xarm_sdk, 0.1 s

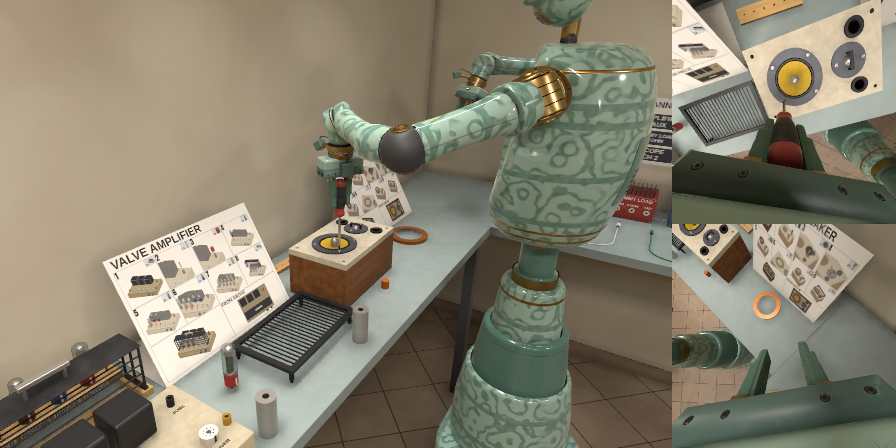R 404 -391 394, 24 38 -89, 83 -55 -1, 40. L 453 330 293, 1 0 -100, -50 -87 0, 29. Base. Camera -181 1318 735, 50 -77 -40, -84 -55 0
right.set_servo_cartesian([404.3, -390.7, 393.6, -179.3, -26.5, 56.0])
right.set_gripper_position(306)
left.set_servo_cartesian([452.7, 330.2, 293.0, -180.0, -0.4, -30.0])
left.set_gripper_position(222)
base.move(0.0, 0.0, 0.0)

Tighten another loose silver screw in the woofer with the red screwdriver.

right.set_servo_cartesian([404.3, -390.2, 393.7, -179.3, -26.5, 56.0])
left.set_servo_cartesian([452.7, 331.0, 297.0, -179.7, -0.5, -37.7])
left.set_gripper_position(4)
base.move(0.0, 0.1, 0.0)
